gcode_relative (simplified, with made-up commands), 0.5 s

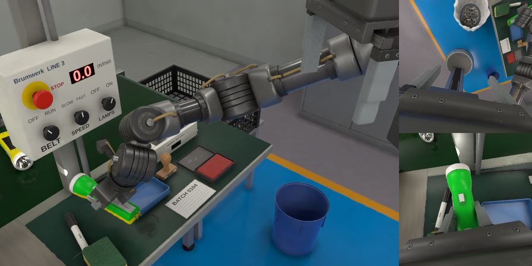R 706 -368 72, 41 -41 -81, -72 -70 -1, 41. L 386 -26 528, 0 0 -100, 0 -100 0, 110. Camera 626 302 731, -19 -79 -59, -97 23 0

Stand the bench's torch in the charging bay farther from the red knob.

T1 G91 G1 X-45.8 Y3.3 Z3.2 A-0.1 B0.0 C20.5 S31.0
T2 G91 G1 X0.0 Y-0.1 Z0.0
